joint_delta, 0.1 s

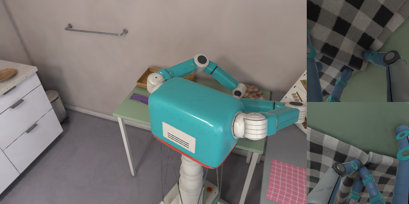R joints 71 36 -84 127 65 -85 27, 292 -91 21, 6 1 -100, 18 98 2, 0, tips 0 -4 124, 76 0 122, 0 9 123, -77 0 121. L joints 100 7 -106 75 107 -59 -2, 408 -61 16, -2 -1 -100, -12 99 0, 32, tips 0 22 123, 92 0 112, 0 -23 123, -96 0 108. Torso joints 422. Base. Camera -735 -468 1095, 55 55 -62, 65 -75 -9

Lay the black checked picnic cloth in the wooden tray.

R500500500500500500500501t500534469i500500500m500458454r500500500 L496496499497498501501499t500501500i504500496m500500500r501500501 B500500500
